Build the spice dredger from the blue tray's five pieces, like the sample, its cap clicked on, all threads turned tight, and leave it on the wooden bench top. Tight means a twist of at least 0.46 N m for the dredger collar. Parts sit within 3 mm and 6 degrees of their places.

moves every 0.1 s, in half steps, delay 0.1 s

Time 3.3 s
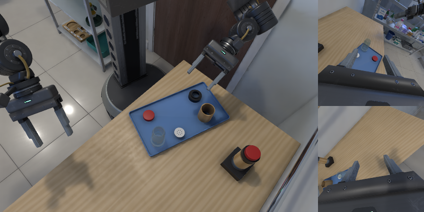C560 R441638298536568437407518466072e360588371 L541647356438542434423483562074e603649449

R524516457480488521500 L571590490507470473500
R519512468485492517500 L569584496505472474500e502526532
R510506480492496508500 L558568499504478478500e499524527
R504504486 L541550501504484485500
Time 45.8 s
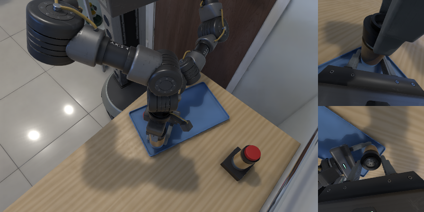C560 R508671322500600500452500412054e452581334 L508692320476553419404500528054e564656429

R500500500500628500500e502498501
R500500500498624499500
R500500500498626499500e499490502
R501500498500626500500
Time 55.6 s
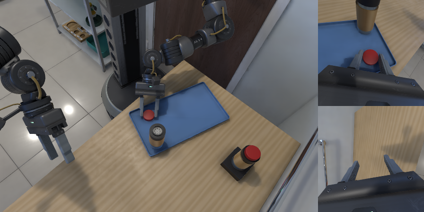C560 R446642288532568434425561526073e367592361 L500691347497563422400500504045e568652428

L498434499500520500500e509506506
L496410499502526501500e502508507
L499394498500532500500
L506398487499534502500
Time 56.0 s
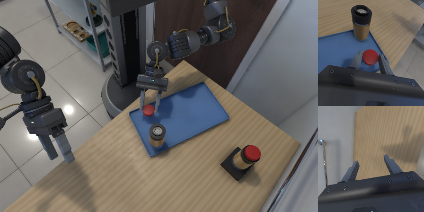C560 R446642288533568434425561526073e367592361 L500676346485563424402500520045e569653428

L525410469500538500500
L545436450502538501500
L559460437502536501500
L558476439499530502500
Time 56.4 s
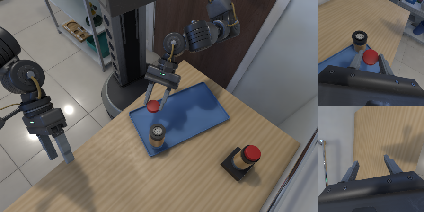C560 R446642288533568434425561526073e367592361 L505663340469563429409500541045e572646425

L546486452498522501500e525470492
L531492469498512499500
L517496482
L509496490
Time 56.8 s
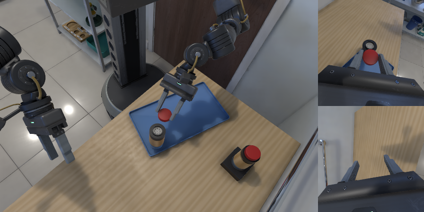C560 R446642288532568434425561526073e367592361 L513661332459563434415500552045e578639423

L505498495500500500500
hold
L500500500
hold
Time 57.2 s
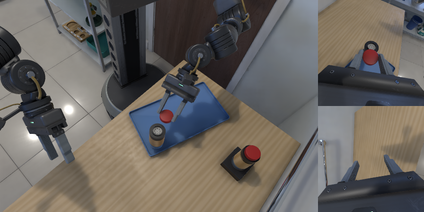C560 R446642288532568434425561526073e367592361 L514661331459563434415500552045e578638423

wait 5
L492500490
L483502477
L470502459
L466504449
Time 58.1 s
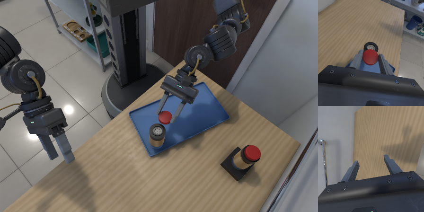C560 R446642288532568434425561526073e367592361 L512661328459563434415500553045e575636420

L470506457
L483512472
L493512488
L499512498
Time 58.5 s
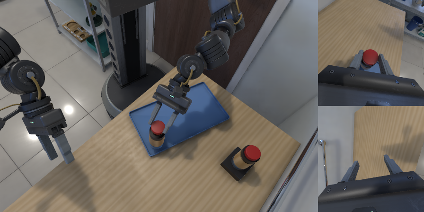C560 R446642288532568434425561526073e367592361 L507663320459563434415500553045e569634417

L500512500
L499512502
hold
L499508502
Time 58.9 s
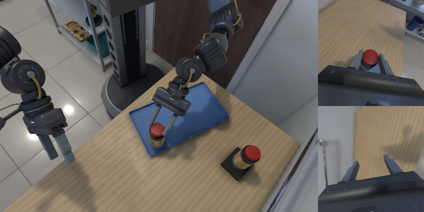C560 R446642288532568434425561526073e367592361 L507664320459563434415500552045e569634417

L500508500
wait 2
L500502500
L500498500
L502496501
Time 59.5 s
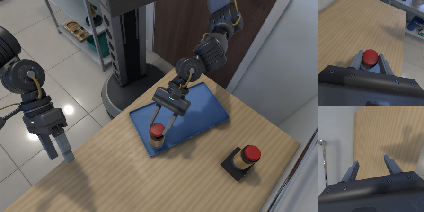C560 R446642289532568434425561526073e367592361 L507664320459563434415501553045e569634417

L501494502
L501496502
L502502501
L502508501
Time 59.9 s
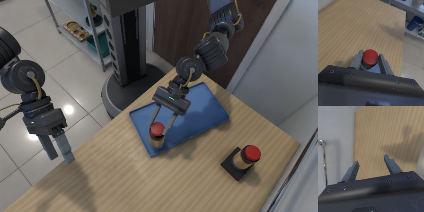C560 R446642288532568434425561526073e367592361 L507664320459563434415500552045e569634417

L500512500
hold
hold
hold
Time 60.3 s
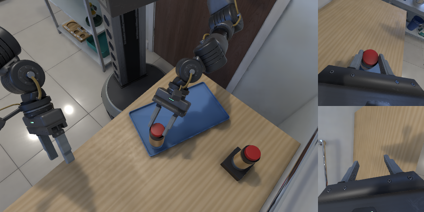C560 R446642288532568434425561526073e367592361 L507665320459563434415500553045e569635417

L500504500
L500508500
L500512500
L501516502
L502518501
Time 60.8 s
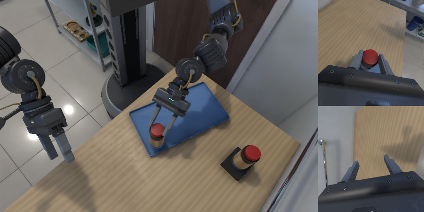C560 R446642289532568434425561526073e367592361 L507666320459562433415500552045e569635418

L502520501
hold
hold
L500512500
L500506500
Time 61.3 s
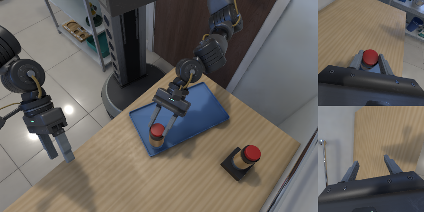C560 R446642289532567434425561526073e367592361 L507666320459562433415500552045e569636418

hold
hold
hold
L502494501502498501500
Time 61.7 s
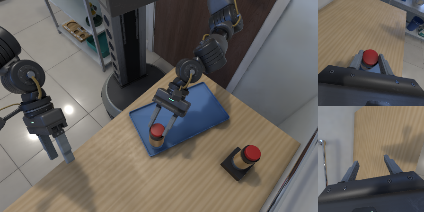C560 R446642289532568434425561526073e367592361 L507666320459562433415500552045e569635418

L504482499502496501500
L515460492500492500500e500484494
L531446484500486500500
L557452472500482500500
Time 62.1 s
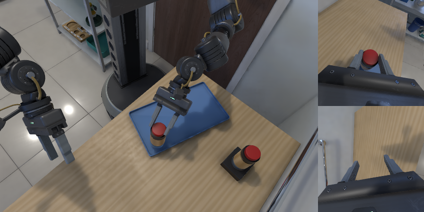C560 R446642288533568434425561526073e367592361 L510660319463563432412500548045e569633417

L581470460500480500500
L599490450500480500500
L601498449498482499500
L584504457498484499500
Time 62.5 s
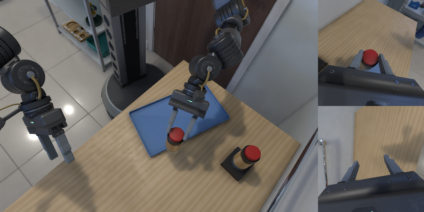C560 R446642288532568434425561526073e367592361 L524657311470563428407499538045e572628416

L562508469498486499500
L534518482500490500500
L517528492500492500500
L504528499
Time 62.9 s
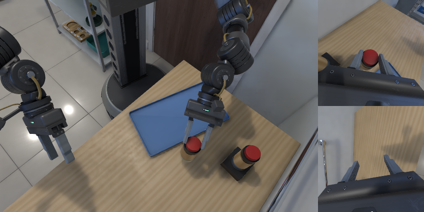C560 R446642288532568434425561526073e367592361 L535659306476563426405500530045e573625415

L499518502
hold
L499502502
hold
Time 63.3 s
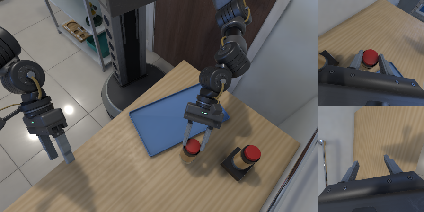C560 R446642288532568434425561526073e367592361 L535663306477563426404500529045e573627416

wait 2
L499508502
L499518502
L499524502
L500518500500500500520
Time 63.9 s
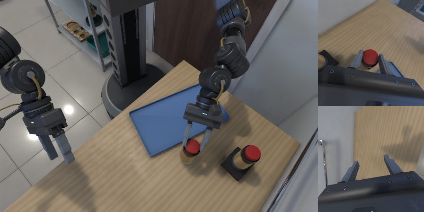C560 R446642288532568434425561526073e367592361 L535664306477563426404500529045e573628416

L500510500
hold
hold
hold
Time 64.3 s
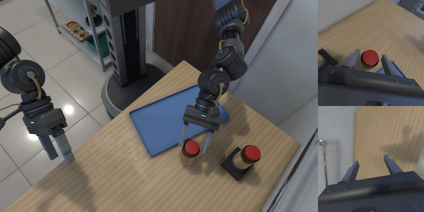C560 R446642288532568434425561526073e367592361 L535667306477563426404500529065e572629416

hold
L505492512
L508480525e525516515
L516462548
L521448568
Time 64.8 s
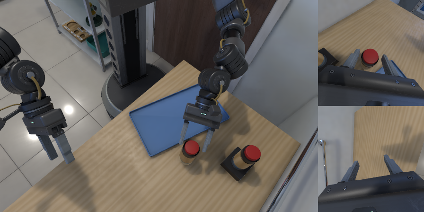C560 R446642288533568434425561526073e367593361 L536665309477563426404500529065e577632419

L527434582
L527434584
L524444571
L517458552
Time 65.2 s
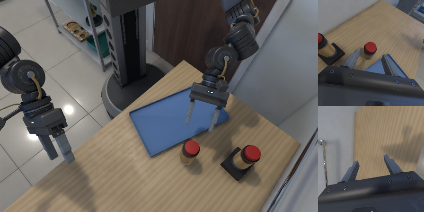C560 R446642288533568434425561526073e367592361 L540654322478563425404500529065e586633424

L510476532
L505486518
hold
hold
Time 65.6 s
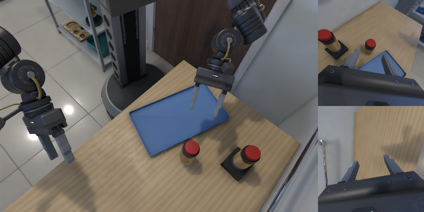C560 R446642288533568434425561526073e367593361 L543649330477563425404500529065e591632427

hold
hold
hold
hold
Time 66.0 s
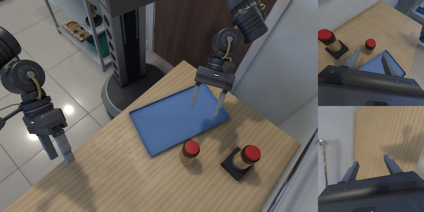C560 R446642288532568434425561526073e367592361 L543648330477563426404500529065e591632426

hold
hold
hold
hold
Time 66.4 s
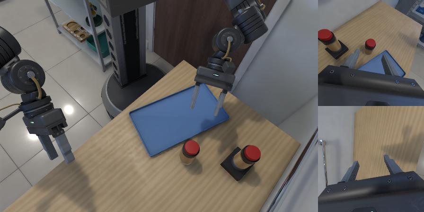C560 R446642288532568434425561526073e367592361 L543648330477563426404500529065e591632426

done
